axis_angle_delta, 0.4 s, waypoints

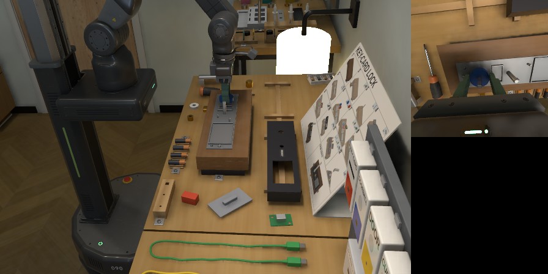R 461 -115 92, 0 0 -100, 0 -100 0, 45. Camera 584 -1263 721, -14 81 -56, 99 12 -8

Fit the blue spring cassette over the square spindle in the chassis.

position: 0.0 0.1 -0.8; rotation: -0.04 -1.00 -0.01 0.6; gripper: 4.1
